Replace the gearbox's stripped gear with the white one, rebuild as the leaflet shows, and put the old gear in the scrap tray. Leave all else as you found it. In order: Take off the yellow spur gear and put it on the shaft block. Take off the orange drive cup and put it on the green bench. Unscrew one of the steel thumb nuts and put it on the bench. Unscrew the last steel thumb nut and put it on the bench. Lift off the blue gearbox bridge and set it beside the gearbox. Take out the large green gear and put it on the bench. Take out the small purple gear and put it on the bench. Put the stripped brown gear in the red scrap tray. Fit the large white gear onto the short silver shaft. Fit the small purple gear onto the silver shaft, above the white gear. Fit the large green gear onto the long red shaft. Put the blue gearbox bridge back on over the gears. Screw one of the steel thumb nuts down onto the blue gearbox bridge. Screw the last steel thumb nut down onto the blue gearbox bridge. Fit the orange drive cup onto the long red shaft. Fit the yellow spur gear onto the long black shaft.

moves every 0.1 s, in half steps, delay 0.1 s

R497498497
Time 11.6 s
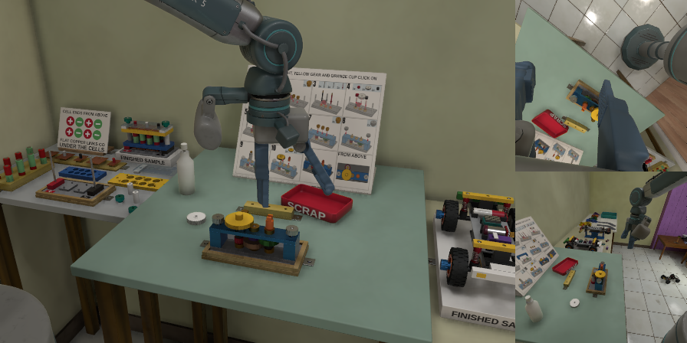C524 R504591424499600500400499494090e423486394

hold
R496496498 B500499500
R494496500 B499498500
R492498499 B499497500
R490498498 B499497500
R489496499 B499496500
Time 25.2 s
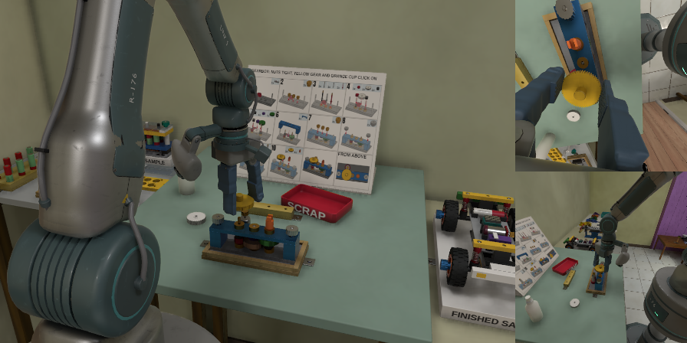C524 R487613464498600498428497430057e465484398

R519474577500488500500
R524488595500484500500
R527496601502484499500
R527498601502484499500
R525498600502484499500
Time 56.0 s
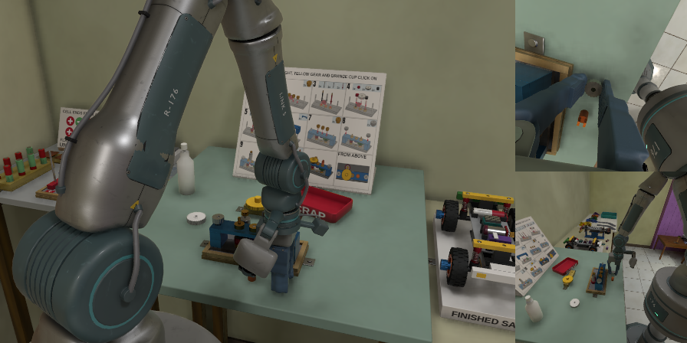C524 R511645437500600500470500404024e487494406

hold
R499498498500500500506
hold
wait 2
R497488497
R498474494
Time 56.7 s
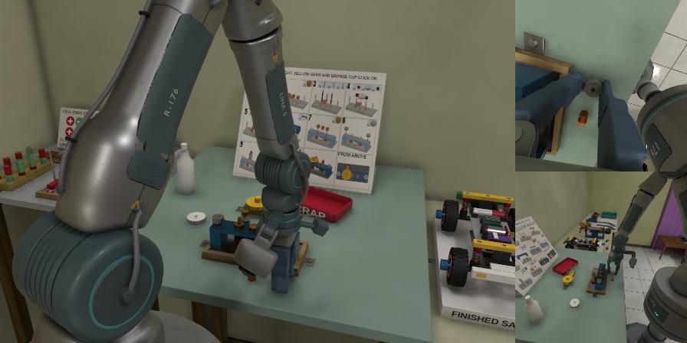C524 R511645437500600500470500404030e486493405

R498448494
R497420497
R497404497
R497400497
R493412504500502500500
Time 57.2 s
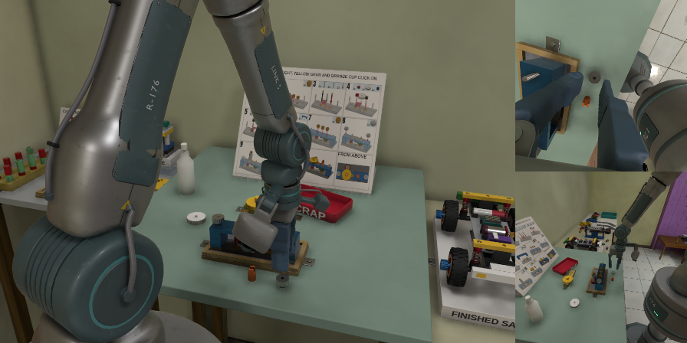C524 R511627436500600500470500404030e475484391

R482430516
R462452533500504500500
R442472553498508501500
R429488564498510501500
R423496567501510502500
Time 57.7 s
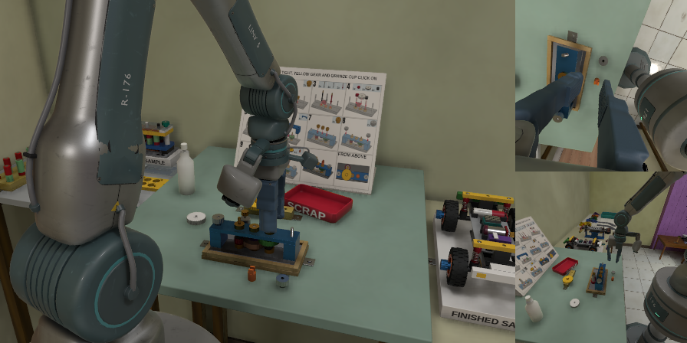C524 R502613445500600500466500406030e467481388

R421498568501510502500
R421498568501510502500
R426506564501510502500
R435518556501508502500
R453536541501506502500
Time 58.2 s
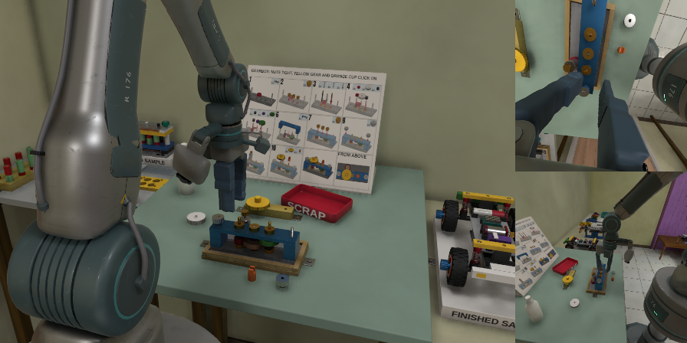C524 R482614463501600499457499410030e462484399

R474552522
R490554506
R497542500
R500528497503500500500
R500516497
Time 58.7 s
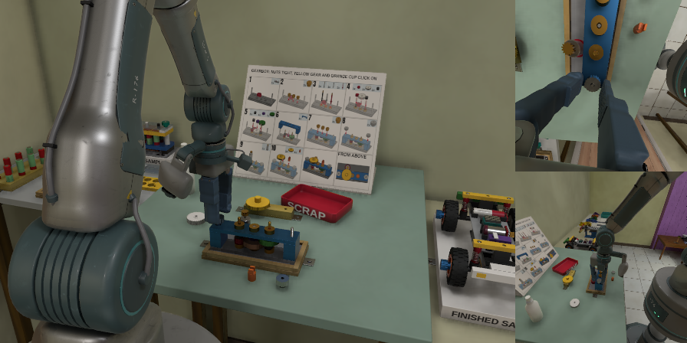C524 R477626468500600499456500410030e463489409

R497508497
hold
hold
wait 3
R500498500500500500492
R503496500500500500486
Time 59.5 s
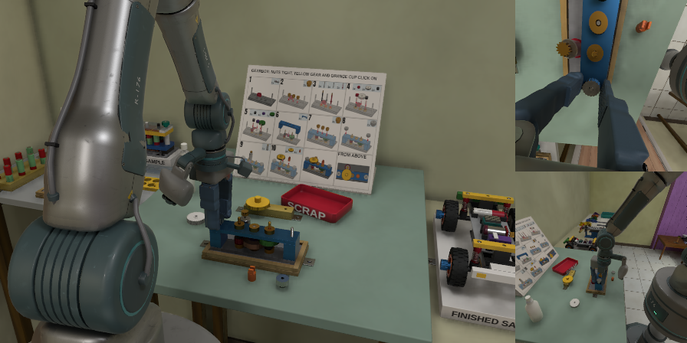C524 R477628468500600500456500410030e463489409

R503496500
hold
hold
R499496496502496499492
R502496496502484499500
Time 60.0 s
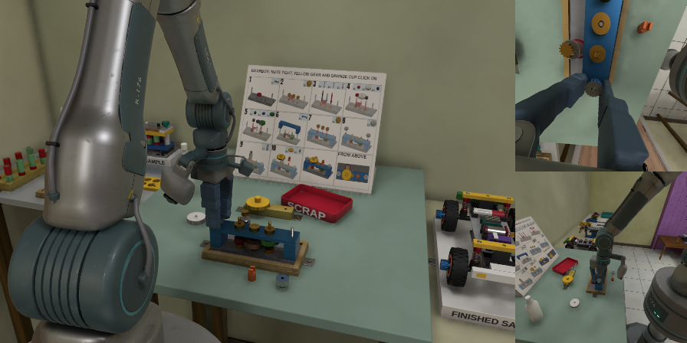C524 R477628469500600499456500410024e463489410

R503496495502468499500
R503496495502460499500
R503496495502462499510
R502496496502476499504
hold
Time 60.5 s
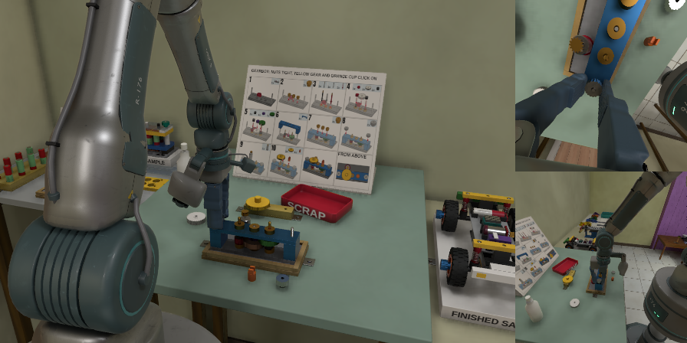C524 R478628468500600500482500402024e464489409

R500496500500506500500
R501496502500516500500
R511498498500514500500
R520498493
R516498488502502499500
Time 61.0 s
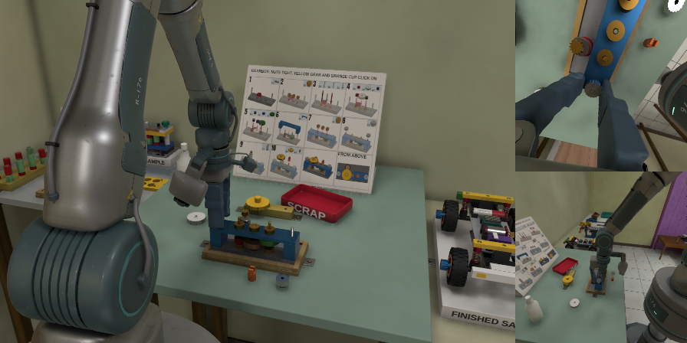C524 R480628468500600499476499403028e465489409

R500498484
R471496494
R451496505500500500500
R461498510
R489498509
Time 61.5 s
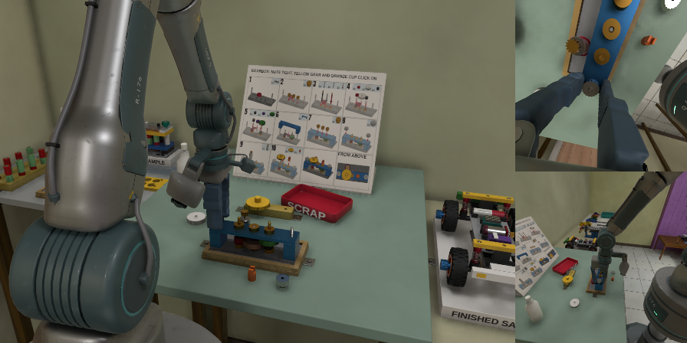C524 R475628468501600500475500403029e462489409

R524498500
R545498491
R534498484
R507498483
R471498494
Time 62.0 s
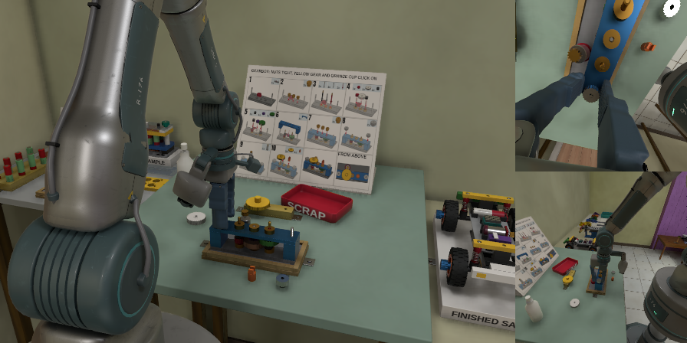C524 R481628467500600500475500403028e465489408

R450498506
R461498510
R489498509
R524498500
R545496491
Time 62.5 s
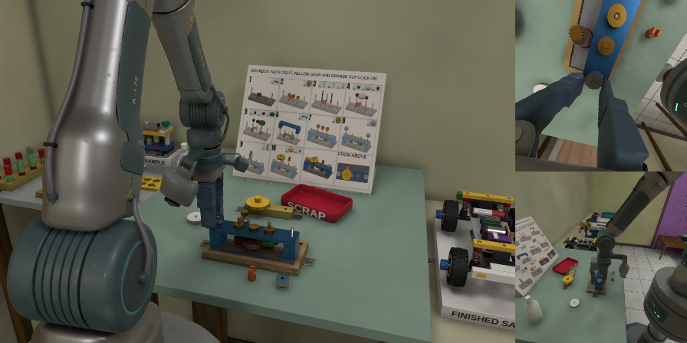C524 R475628469501600500475500403028e463489409

R534496484
R507498483
R471498494
R450498506
R461498510
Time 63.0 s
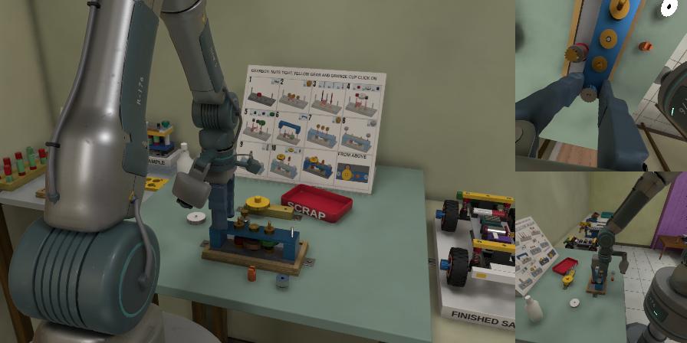C524 R478627467500600500475500403029e463489408

R489498509
R525498502
R545498491
R534498484
R507498483
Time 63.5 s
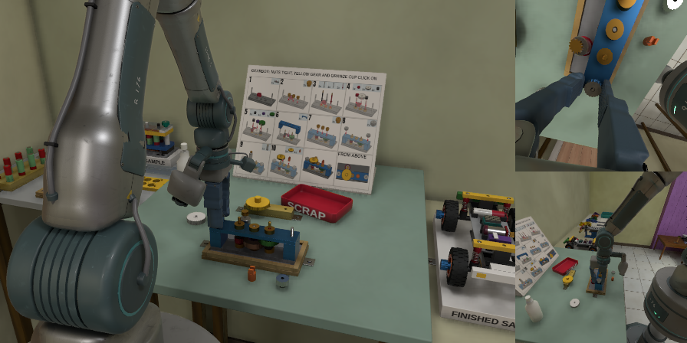C524 R481627468500600500476500403028e465489409

R471496494
R450496506
R462498511
R489498509
R524498500
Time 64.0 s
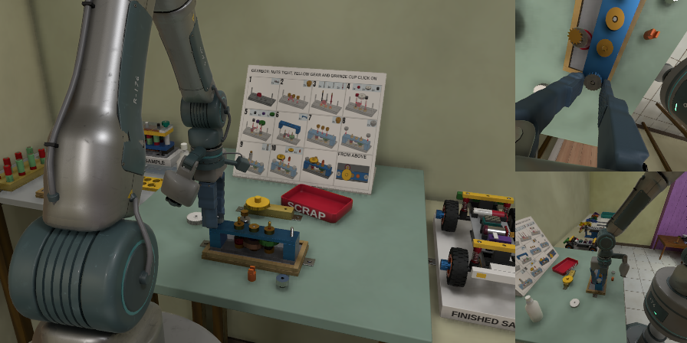C524 R475627469501600500475500403028e462489409

R545498491
R534498484
R507498483
R471498494
R451496505
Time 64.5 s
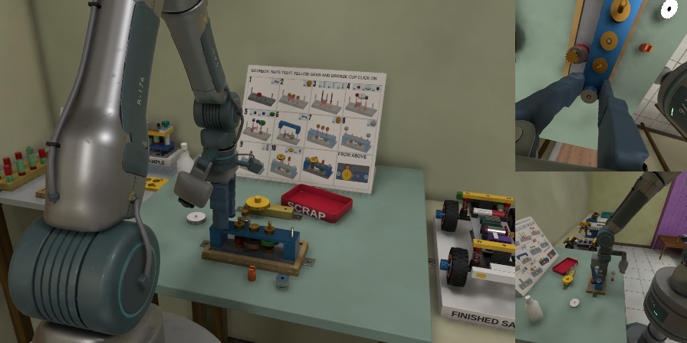C524 R480627467500600500475500403029e464489408

R461498510
R488498510
R511498504
R523498496
R517498496
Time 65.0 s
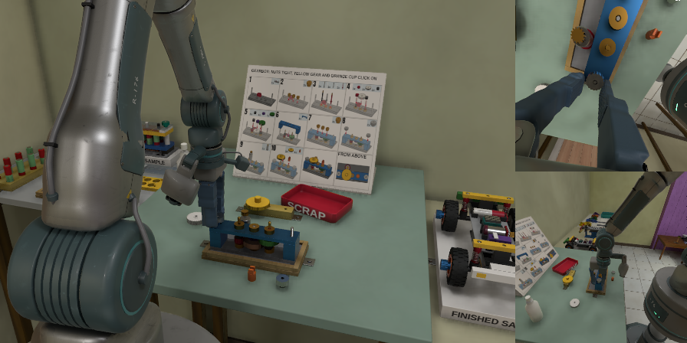C524 R476627469500600500475500403028e463489409

hold
hold
hold
hold
R513498497
R522498492
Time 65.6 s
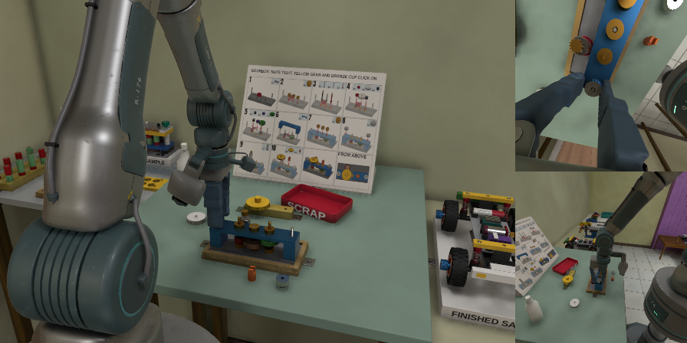C524 R478627468500600500476500403028e464489409

R518496487
R500498484
R471498494
R451498505
R461498510
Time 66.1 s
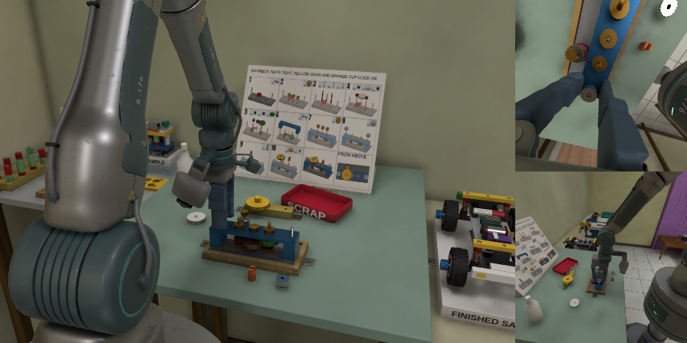C524 R478627467500600500475500403029e463489408

R488498510
R525498502
R546498489
R535498483
R507498483
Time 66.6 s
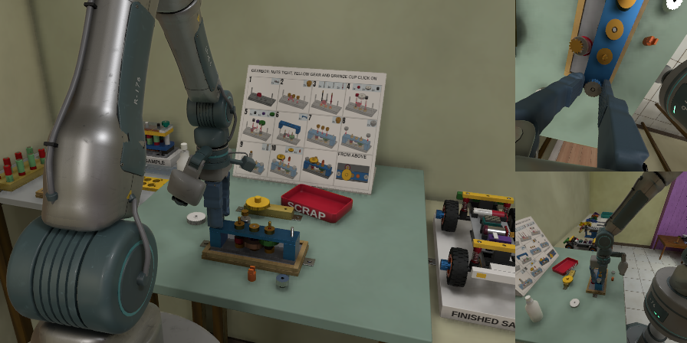C524 R481627468500600500475500403028e465489408

R469496495
R450496506
R461498510
R489498509
R525498502
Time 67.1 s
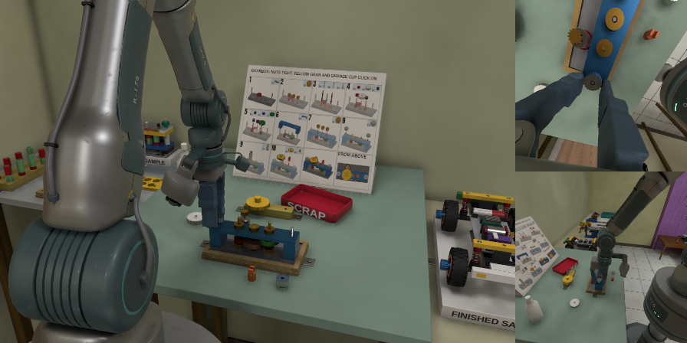C524 R474627468501600500475500403028e462489409

R545498491
R534498484
R507498483
R471496494
R451496505
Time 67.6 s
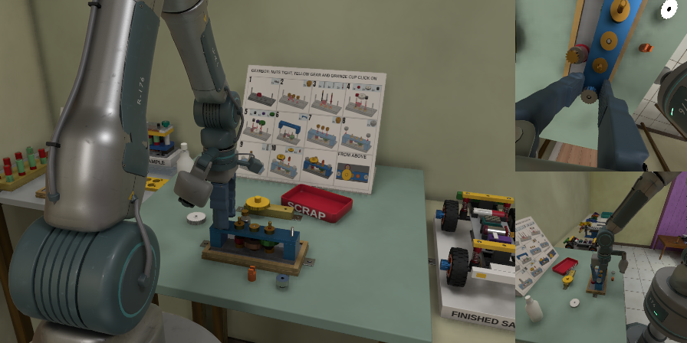C524 R480627467500600500475500403029e464489408

R462498511
R489498509
R524498500
R545498491
R534498484
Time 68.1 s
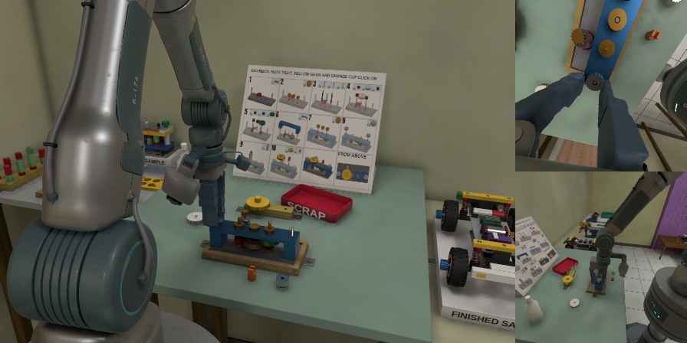C524 R478627468500600500476500403028e464489409

R507498483
R471498494
R450498506
R459498511
R489498509
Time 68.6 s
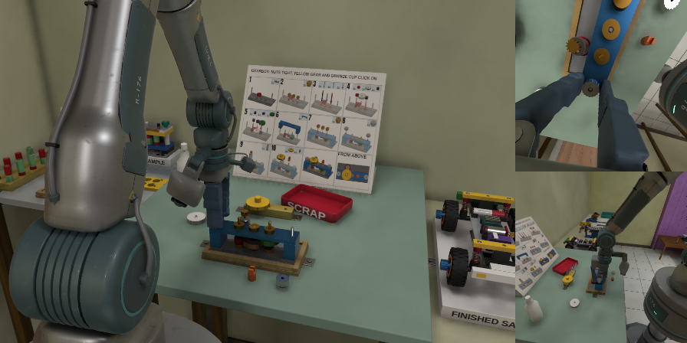C524 R475627468501600500475500403029e462489409

R524496500
R546496489
R534498484
R506498482
R471498494
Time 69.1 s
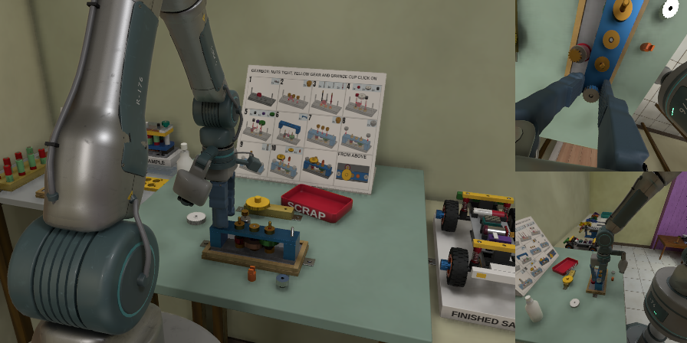C524 R481627467500600500475500403028e465489408

R450498506
R459498511
R489498509
R525498502
R546498489
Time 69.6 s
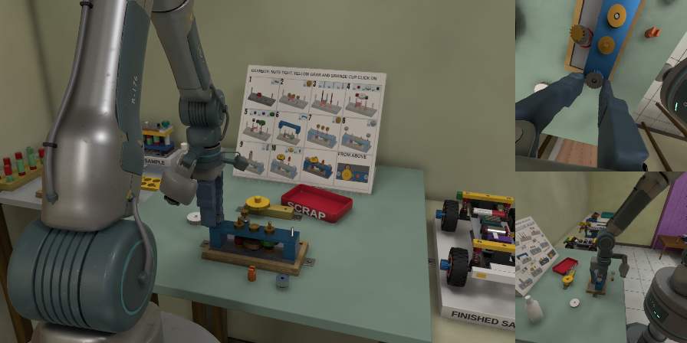C524 R475627469501600500475500403028e463489409

R534498484
R507498483
R471498494
R450496506
R459498511
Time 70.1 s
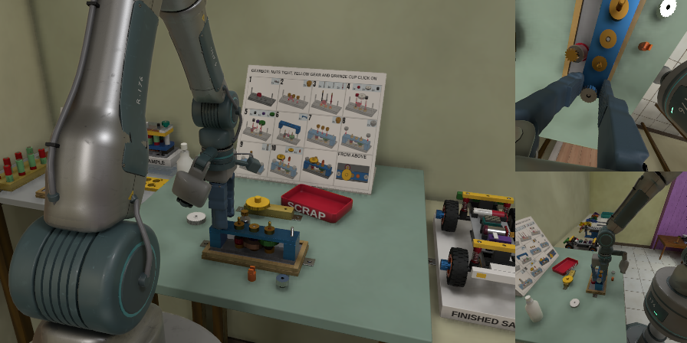C524 R478627467500600500475500403029e462489408

R489498509
R525498502
R546498489
R532498483
R507498483
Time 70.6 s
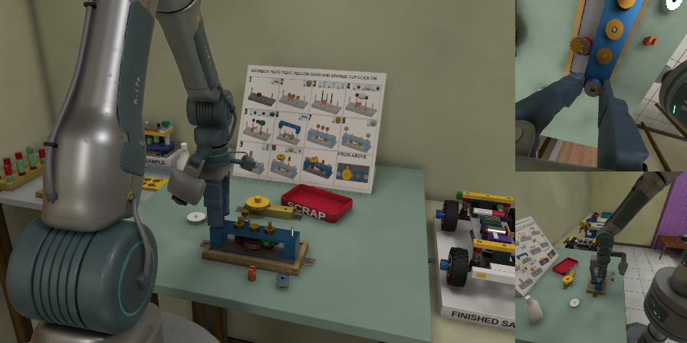C524 R481627468500600500475500403028e465489408

R471496494
R450496506
R461498510
R489498509
R524498500
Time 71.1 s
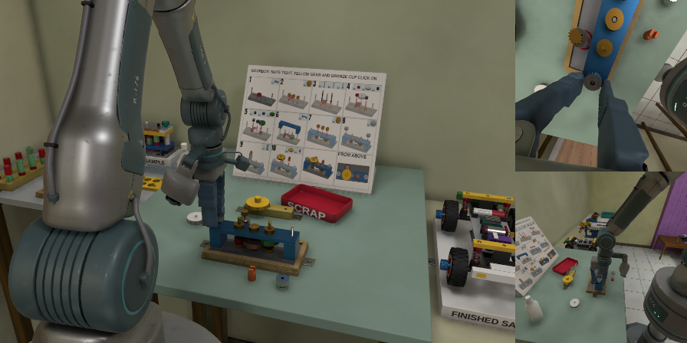C524 R475627468501600500475500403028e462489409

R545498491
R534498484
R511498482
R497498487
hold
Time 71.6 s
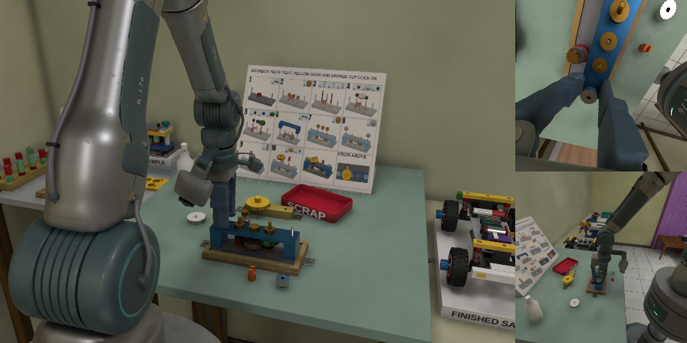C524 R481627466500600500476500403029e465488407

hold
R470498502
R450498509
R459498511
R488498510
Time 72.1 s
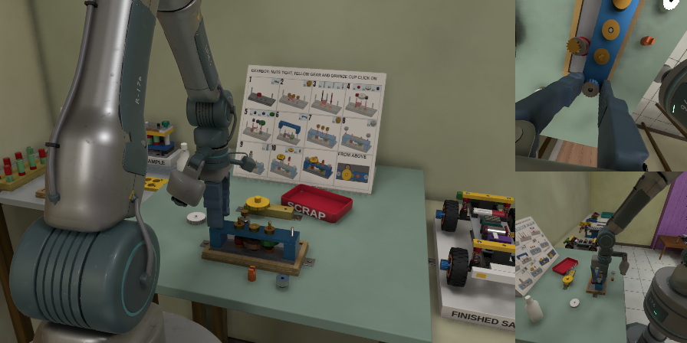C524 R475627468501600500475500403028e462489408

R525498502
R546498489
R532496483
R504496483
R471498494
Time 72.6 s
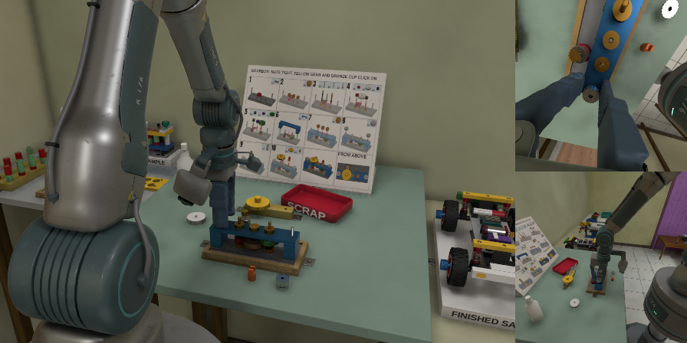C524 R481627467500600500475500403028e465488407

R451498505
R462498511
R491498511
R525498502
R545498491
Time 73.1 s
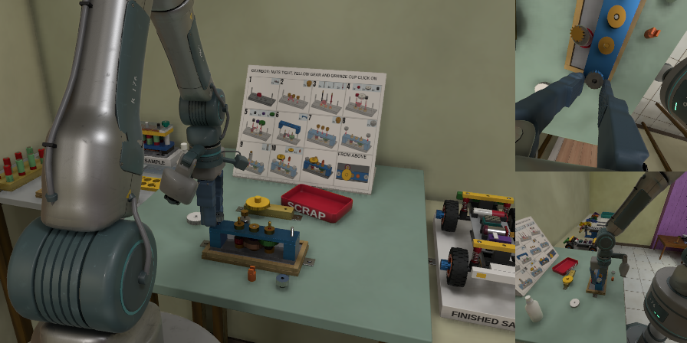C524 R475627469501600500476500403028e463489409

R532498483
R506498482
R471498494
R450498506
R462498511
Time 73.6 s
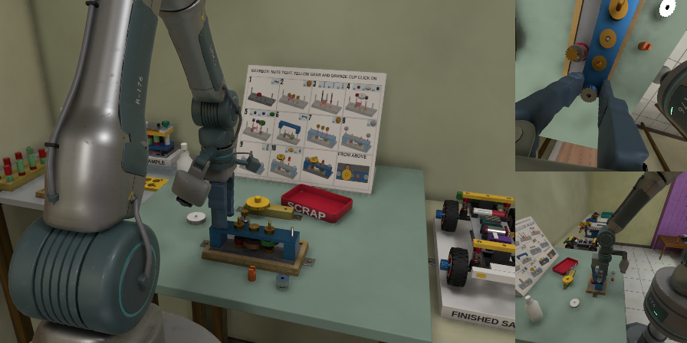C524 R478627467500600500475500403029e462488408

R491498511
R525498502
R546498489
R532498483
R504498483
